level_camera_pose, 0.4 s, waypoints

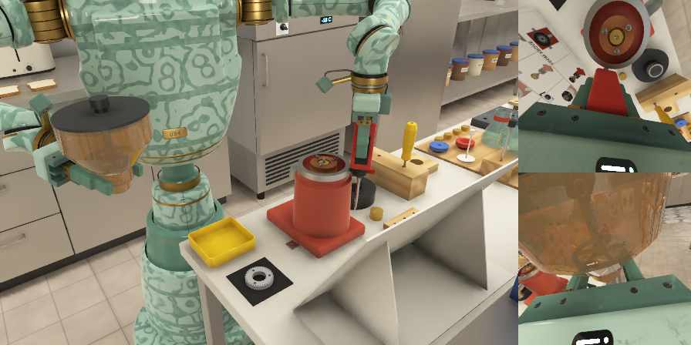R -220 295 529, 86 18 -48, -48 0 -88, 52. L 200 363 751, 0 100 -2, 25 2 97, 42. Base. Camera 1374, -2 49 87, 100 3 0
R445574382586518452452500412052 L550591438500600498525502597042 B500500500

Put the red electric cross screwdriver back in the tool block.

R445573382586518452452500412041 L555590437499600498528502596032
